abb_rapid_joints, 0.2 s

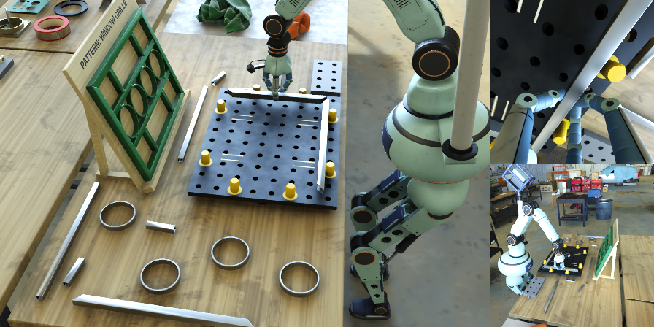R joints 11 25 115 5 33 75, 416 -78 65, -1 2 -100, 1 -100 -2, 12, tips 0 -20 146, 4 10 142, -6 10 142. Torso joints 271. Base. Camera 292 1416 1098, 11 -74 -67, -99 -14 -1
MoveAbsJ [10.8,25.2,114.7,4.7,33.0,74.7], vmax, fine, tool0;
g_MoveTo 12.0;
Set_thumb [0.0,-19.9,146.3];
Set_index [4.4,9.8,141.7];
Set_middle [-6.0,9.7,142.1];
Set_torso [271.4];
Set_base [0.0,0.0,0.0];

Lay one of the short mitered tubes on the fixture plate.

MoveAbsJ [10.8,25.7,114.7,4.8,32.4,74.6], vmax, fine, tool0;
g_MoveTo 20.6;
Set_thumb [0.0,12.1,126.3];
Set_index [-18.6,-11.3,118.7];
Set_middle [18.0,-10.3,119.1];
